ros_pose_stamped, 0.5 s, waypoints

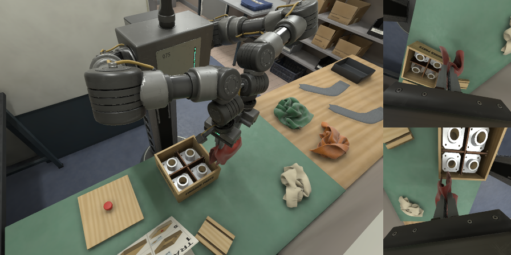R 483 -74 1085, -3 14 -99, -98 -20 0, 5. L 468 10 1086, 3 -14 -99, 98 18 0, 5. Base. Camera 711 -406 1639, -49 41 -77, 61 79 4
right_pose: {position: {x: 0.4828, y: -0.0743, z: 1.0851}, orientation: {x: -0.772, y: 0.632, z: 0.057, w: 0.045}}
right_gripper: {position: 0.0046}
left_pose: {position: {x: 0.4677, y: 0.0098, z: 1.0856}, orientation: {x: 0.638, y: 0.766, z: -0.044, w: 0.055}}
left_gripper: {position: 0.0046}
base: {forward: 0.0000, left: 0.0000, turn_left: 0.000}

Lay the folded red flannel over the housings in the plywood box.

right_pose: {position: {x: 0.4825, y: -0.0766, z: 1.0849}, orientation: {x: -0.771, y: 0.633, z: 0.055, w: 0.043}}
right_gripper: {position: 0.0017}
left_pose: {position: {x: 0.4675, y: 0.0103, z: 1.0847}, orientation: {x: 0.637, y: 0.768, z: -0.042, w: 0.053}}
left_gripper: {position: 0.0042}
base: {forward: 0.0196, left: -0.0022, turn_left: -0.239}
